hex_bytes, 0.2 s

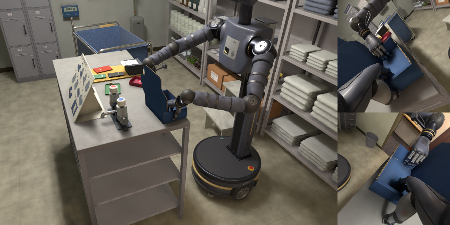R -56 877 1487, -4 100 7, 43 8 -90, 84, tips 15 -2 124, 21 96 125, 4 97 125, -13 96 121, -27 97 106. L 39 869 1289, -16 99 0, 48 8 -87, 22, tips 16 -30 124, 21 -67 126, 4 -67 125, -13 -66 121, -27 -64 109. Base. Camera 1748, 1 55 84, 100 -2 0

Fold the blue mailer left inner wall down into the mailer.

8008008008008008002788008008008008008008027F18048008008008008008008027EC81B756840815B7E8038298068027D78018007DA8018007E18008017DB800800800800
